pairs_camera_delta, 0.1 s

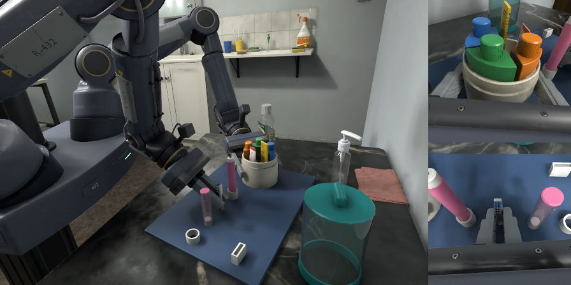R 11 123 542, 74 67 -8, -44 39 -81, 10. L 115 64 631, 27 60 -76, -96 17 -21, 89. Base. Camera 365, -8 -91 -41

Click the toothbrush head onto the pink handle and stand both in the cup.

R: position x=-1 y=-8 z=-3 rotation rx=+0.1 ry=+0.0 rz=-0.1 grip=-10 | L: position x=+0 y=+0 z=+0 rotation rx=+0.0 ry=-0.1 rz=+0.1 grip=-8 | base forward=+0 left=+0 turn_left=+0.0
